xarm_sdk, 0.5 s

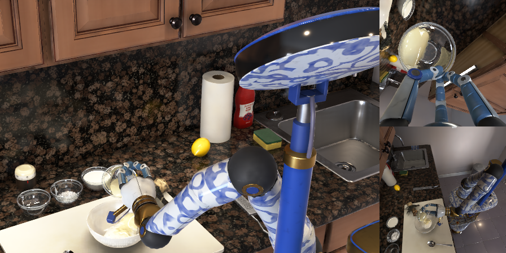R 475 224 234, 97 -22 8, -5 14 99, 4, tips 0 -8 144, -8 8 142, -10 -2 146. Camera -767 849 1100, 74 -48 -47, -53 -85 3
arm.set_servo_cartesian([475.4, 224.2, 234.0, 85.2, 7.4, 76.7])
arm.set_gripper_position(25)
arm.move_thumb(0.0, -7.9, 144.4)
arm.move_index(-8.5, 8.4, 142.3)
arm.move_middle(-10.4, -1.7, 146.4)

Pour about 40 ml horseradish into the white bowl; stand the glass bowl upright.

arm.set_servo_cartesian([493.8, 207.0, 233.4, 104.3, -1.3, 80.5])
arm.set_gripper_position(153)
arm.move_thumb(-4.0, 5.2, 136.6)
arm.move_index(-23.8, -14.4, 122.0)
arm.move_middle(29.4, -2.8, 117.4)
